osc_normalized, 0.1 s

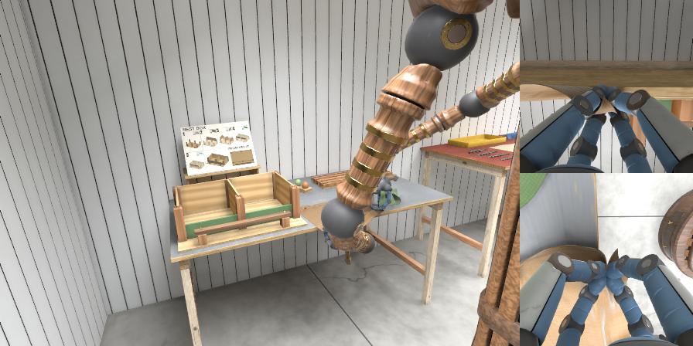R 704 -148 39, 0 0 -100, -70 72 0, 2, tips 0 -12 173, 11 0 172, 1 9 172, -9 -2 171. L 670 149 -7, 95 -2 -31, -20 71 -68, 0, tips 0 10 181, 11 3 184, -1 -9 183, -12 -2 183. Base. Camera -408 789 683, 92 -27 -30, -31 -95 -7

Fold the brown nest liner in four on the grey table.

[0.000, 0.000, 0.019, 0.000, 0.000, 0.000, 1.00, 0.000, 0.000, 0.000, 0.000, 0.000, 0.000, 0.000, 0.000, 0.000, 0.000, 0.000, 0.000, 0.005, -0.001, 0.022, 0.009, 0.013, 0.014, 1.00, 0.000, 0.000, 0.000, 0.000, 0.000, 0.000, 0.000, 0.000, 0.000, 0.000, 0.000, 0.000, 0.000, 0.000, 0.000]
